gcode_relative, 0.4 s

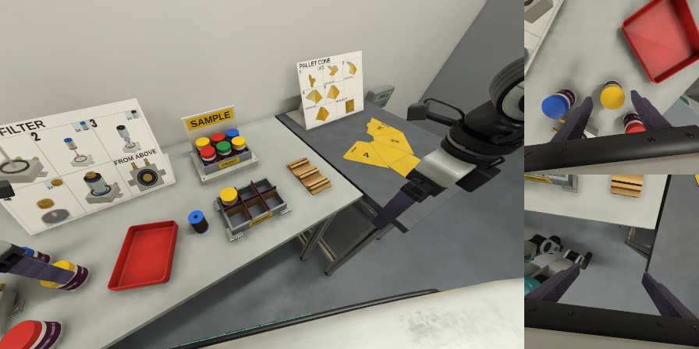R 290 -350 179, 0 0 -100, 32 -95 0, 128. L 327 429 91, 0 0 -100, -45 -90 0, 78. Base. Camera 147 -14 517, 65 -12 -75, -18 -98 0

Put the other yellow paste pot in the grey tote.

T1 G91 G1 X0.0 Y0.0 Z0.0 A0.0 B0.0 C0.0 S128.0
T2 G91 G1 X-1.6 Y-1.3 Z-15.9
